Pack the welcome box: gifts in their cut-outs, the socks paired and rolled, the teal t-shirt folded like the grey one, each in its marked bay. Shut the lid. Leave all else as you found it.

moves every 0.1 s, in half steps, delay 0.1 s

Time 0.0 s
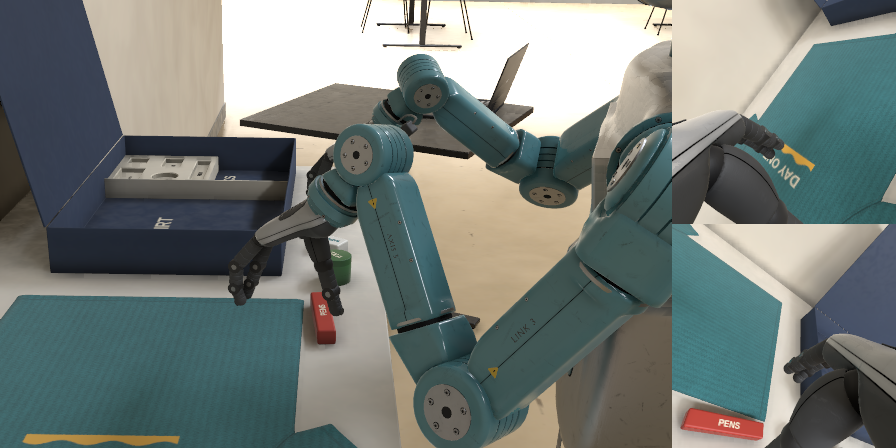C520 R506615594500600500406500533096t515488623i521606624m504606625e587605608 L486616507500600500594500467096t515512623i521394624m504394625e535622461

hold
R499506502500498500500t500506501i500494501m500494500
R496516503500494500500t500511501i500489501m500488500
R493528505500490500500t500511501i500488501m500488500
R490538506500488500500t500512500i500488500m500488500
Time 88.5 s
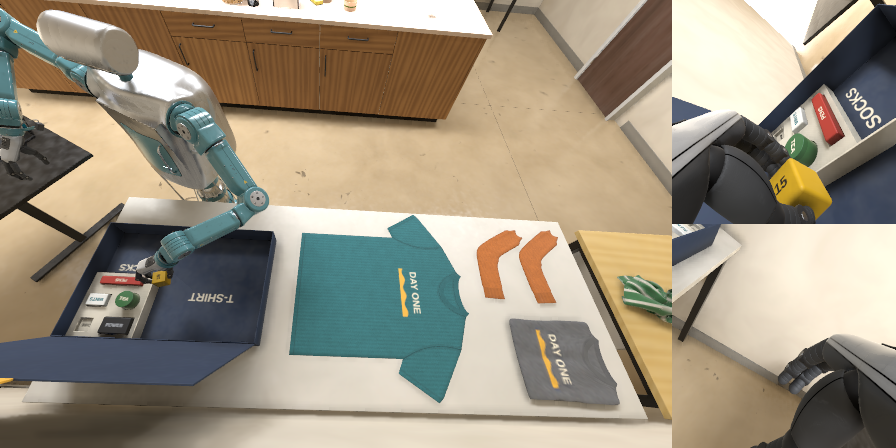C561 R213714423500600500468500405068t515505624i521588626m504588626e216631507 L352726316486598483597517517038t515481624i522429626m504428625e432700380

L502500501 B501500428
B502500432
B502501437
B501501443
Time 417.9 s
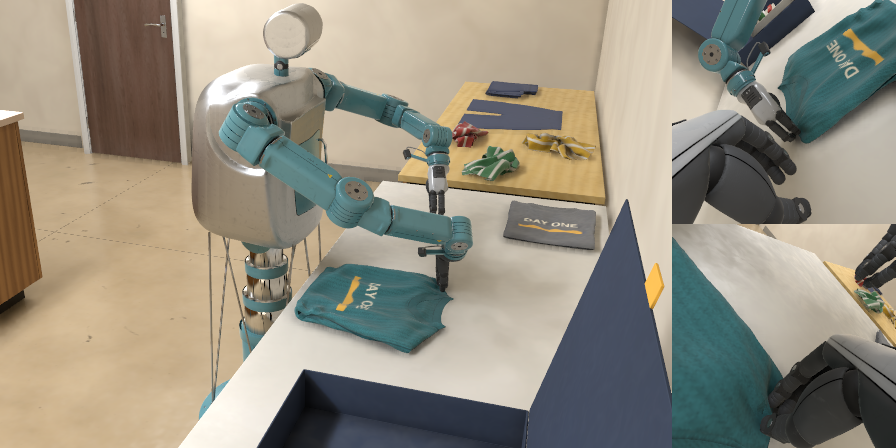C523 R570721669500600502503498600006t515534625i521555626m504555626e507651633 L568691717500600500494500600026t515474624i521433626m504432625e541639807

Rt500507499i500492498m500494499
Rt500507499m500495499
Rt500507498m500499499
Rt501518494i498487495m500496498
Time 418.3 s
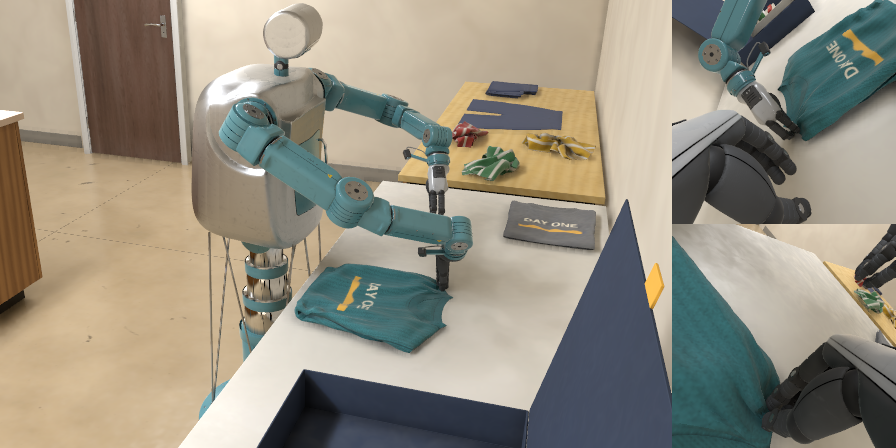C523 R570721669500600502503498600000t515537625i521551626m504548625e507651633 L568691717500600500494500600026t515474624i521433626m504432625e541639807

Rt503528488i497480491m500493496
Rt504530486i497478489m501492496
R500504498
R501502496
R499502494
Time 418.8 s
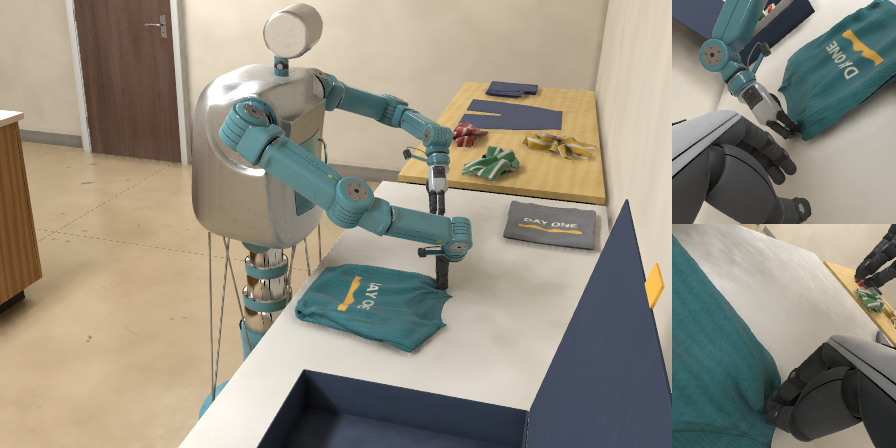C523 R570722669500600502503498600000t514542623i522547625m505546624e507651633 L568691717500600500494500600026t515474624i521433626m504432625e541639807

R497502493
R498502491
R500502492
R500502492
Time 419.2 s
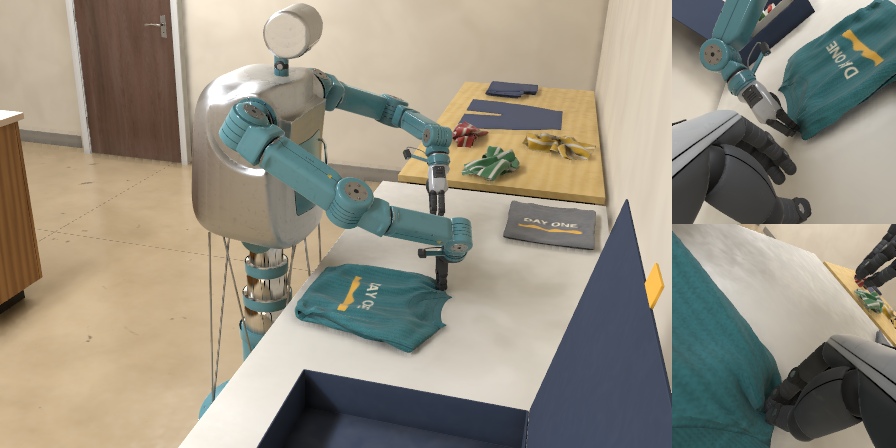C523 R570722668500600503503497600000t515542623i522548625m507547624e506651633 L568691717500600500494500600026t515474624i521433626m504432625e541639807

R499502494
R499502494
hold
hold
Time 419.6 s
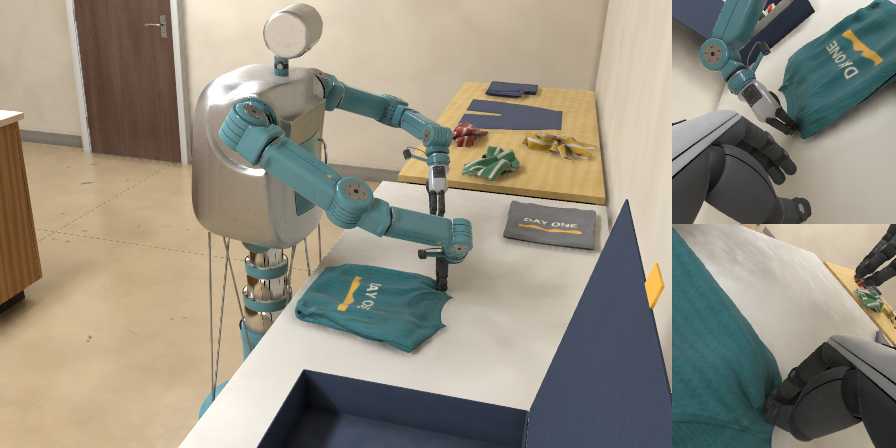C523 R570722667500600503503497600000t515543623i522548625m507547624e506651632 L568691717500600500494500600026t515474624i521433626m504432625e541639807

hold
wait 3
R496492497500502500500
R491478496498504500500
R482464496498508500500e477492440
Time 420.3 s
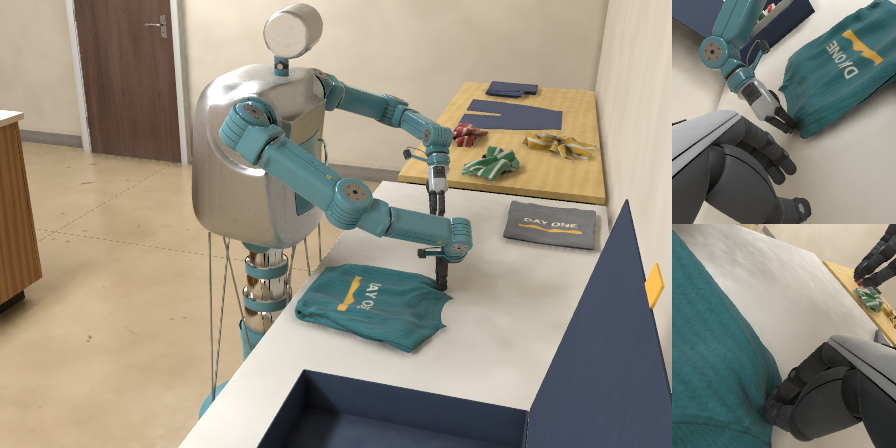C523 R569721666500600502504498600000t515542624i522548625m507547624e506651631 L568691717500600500494500600026t515474624i521433626m504432625e541639807

R478454498498510502500e474484436
R475454495498512502500
R475458491500514500500
R478460487500518500500
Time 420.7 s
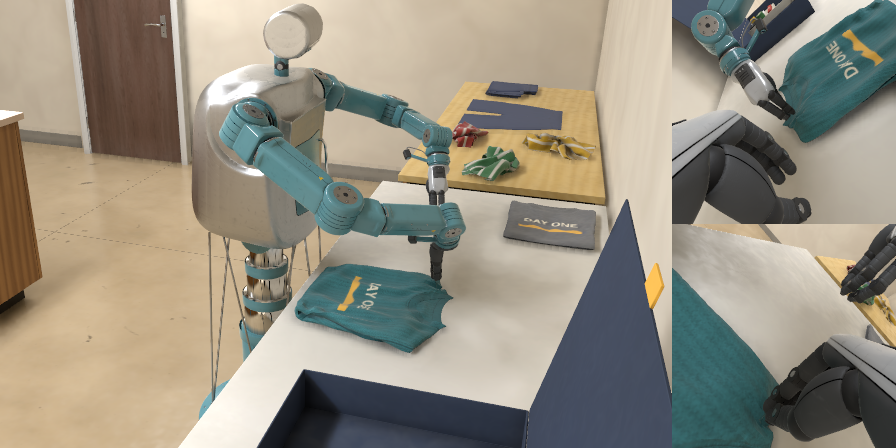C523 R565713665500600500511500599000t515542624i522548625m507547624e501649618 L568691717500600500494500600026t515474624i521433626m504432625e541639807

R476462487500518500500
R477466485500518500500i497484491m498495496
R479468482502520500500
R479470482502520502500t502519492i498489495m497497498
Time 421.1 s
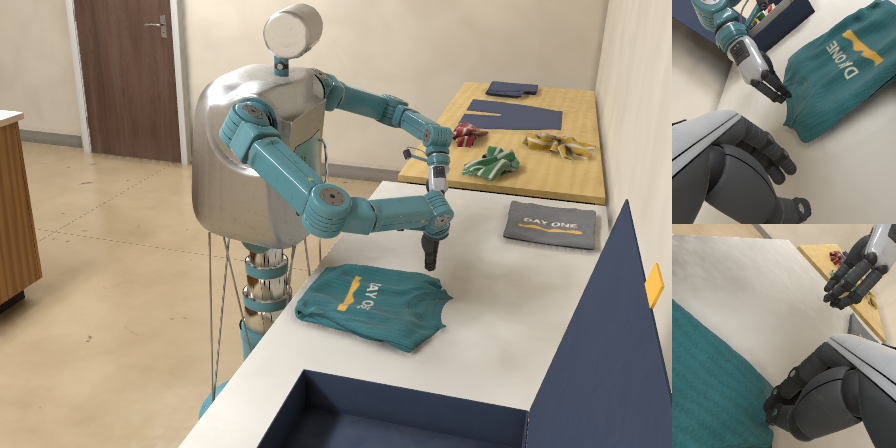C523 R559704662501600500526500597000t515543623i522548625m506547624e494647608 L568691717500600500494500600026t515474624i521433626m504432625e541639807

R479470482500520502500t501510496i499494497m498499500
R479470483500520500500t501501499i500499500m498502501
R477470483500520500500t500498500i499501500m499503501
R477472481500520500500
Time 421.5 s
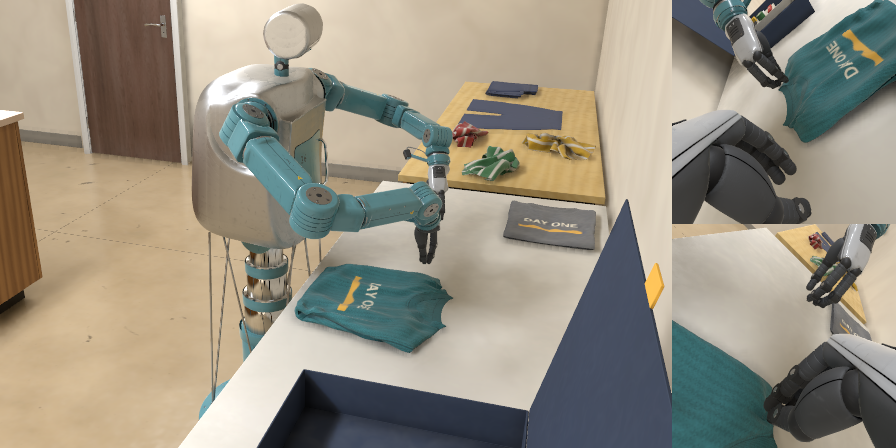C523 R555697658500600500540500592000t514543623i522550626m504549624e487644600 L568691717500600500494500600026t515474624i521433626m504432625e541639807

R480474480500522500500
R480476478500522500500
R480478476502520500500m501500500e469478473
R481482472502520500500m501499500
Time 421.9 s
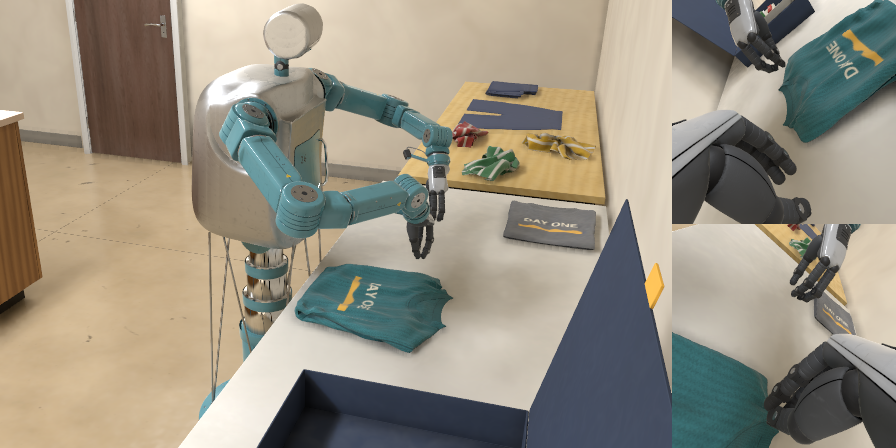C523 R551692654500600500553500585000t514542623i522551625m503551625e480641594 L568691717500600500494500600026t515474624i521433626m504432625e541639807

R482486470500520502500
R482486470500520502500
R482488470500520500500i499499500
R482488470500520500500
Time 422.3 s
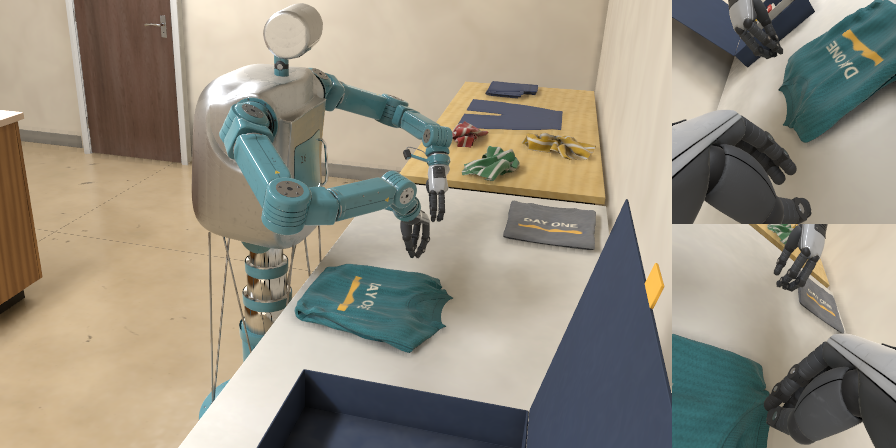C523 R546688647500600500566500575000t514542623i522551625m504550625e473637589 L568691717500600500494500600026t515474624i521433626m504432625e541639807

R482488470500520500500t501501500m500499500
R484488468500520500500i500498499
R484488468500520500500
R483490472500518500500t501502499
